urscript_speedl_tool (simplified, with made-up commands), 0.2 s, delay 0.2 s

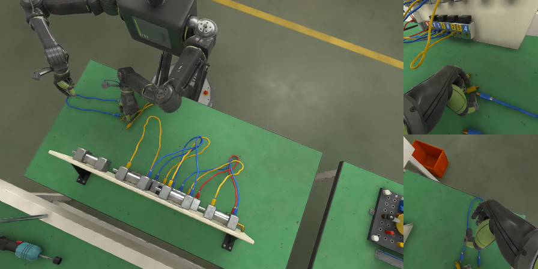R -591 1110 446, 33 76 -56, -77 56 31, 15, tips 17 26 107, 17 68 107, 7 43 74, -10 40 66, -22 39 59. L -391 1240 398, -44 87 -23, -45 0 89, 14, tips 17 -26 106, 17 -68 107, 6 -44 74, -10 -40 66, -22 -39 60. Base. Camera 2110, 0 97 24, 100 0 0

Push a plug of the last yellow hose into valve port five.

right: speedl(in_tool([0.000, 0.000, 0.000, 0.00, 0.00, 0.00]), a=5)
right: rq_move(216)
right: set_thumb([0.000, 0.000, 0.000])
right: set_index([0.000, 0.000, 0.000])
right: set_middle([0.000, 0.000, 0.000])
right: set_ring([0.000, 0.000, 0.000])
right: set_little([0.000, 0.000, 0.000])
left: speedl(in_tool([-0.030, -0.018, 0.049, 0.02, -0.28, -0.02]), a=5)
left: rq_move(217)
left: set_thumb([0.000, 0.000, 0.000])
left: set_index([0.000, 0.000, 0.000])
left: set_middle([0.000, 0.000, 0.000])
left: set_ring([0.000, 0.000, 0.000])
left: set_little([0.000, 0.000, 0.000])
set_base([0.000, 0.000, 0.00])
